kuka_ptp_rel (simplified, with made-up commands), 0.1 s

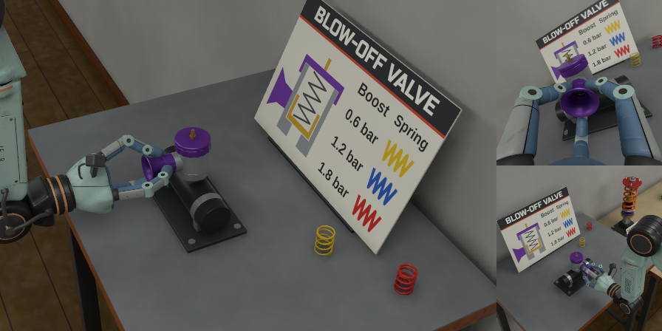R joints -6 47 131 11 -95 147, 556 11 112, 100 -9 0, -5 -55 -83, 25, tips 0 -20 144, 20 7 145, -13 15 144. Torso joints 285. Base. Camera 153 -800 857, 45 63 -63, 83 -55 5

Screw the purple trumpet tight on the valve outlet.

GRIP(10.8)
SET_thumb({thumb_x 0.0, thumb_y -14.3, thumb_z 7.1})
SET_index({index_x 22.1, index_y 6.1, index_z 14.4})
SET_middle({middle_x -12.5, middle_y 18.7, middle_z 13.5})
